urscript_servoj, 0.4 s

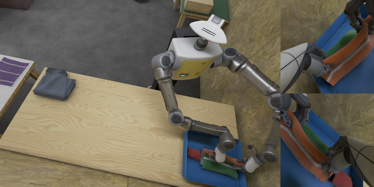R joints 61 1 -56 68 23 -88 78, 702 124 108, -13 6 -99, 97 -18 -14, 4, tips 16 36 135, 25 55 136, 8 56 137, -12 52 132. L joints 91 44 -143 59 10 28 109, 776 284 108, -13 6 -99, -77 62 14, 2, tips 18 -49 133, 24 -72 133, 6 -62 140, -11 -60 131. Torso joints 773. Base. Camera 609 -498 1150, -41 13 -90, 14 99 8
servoj([1.0619, 0.0153, -0.9777, 1.1806, 0.4039, -1.5368, 1.3571]) # right
rq_move(245) # right
set_thumb([0.016, 0.036, 0.135]) # right
set_index([0.025, 0.055, 0.136]) # right
set_middle([0.008, 0.056, 0.137]) # right
set_ring([-0.012, 0.052, 0.132]) # right
servoj([1.5956, 0.7720, -2.4997, 1.0323, 0.1718, 0.4966, 1.9066]) # left
rq_move(250) # left
set_thumb([0.018, -0.049, 0.133]) # left
set_index([0.024, -0.072, 0.133]) # left
set_middle([0.006, -0.062, 0.140]) # left
set_ring([-0.011, -0.060, 0.131]) # left
set_torso([0.773])
set_base([0.000, 0.000, 0.0000])

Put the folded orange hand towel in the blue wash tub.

servoj([1.0776, 0.0003, -0.9730, 1.0511, 0.4639, -1.4495, 1.3197]) # right
rq_move(255) # right
set_thumb([0.023, 0.086, 0.108]) # right
set_index([0.019, 0.029, 0.122]) # right
set_middle([0.005, 0.038, 0.127]) # right
set_ring([-0.011, 0.052, 0.131]) # right
servoj([1.4882, 0.6643, -2.4678, 0.7568, 0.0812, 0.6577, 2.0181]) # left
rq_move(255) # left
set_thumb([0.023, -0.088, 0.109]) # left
set_index([0.023, -0.060, 0.130]) # left
set_middle([0.004, -0.037, 0.127]) # left
set_base([0.000, 0.000, 0.0001])
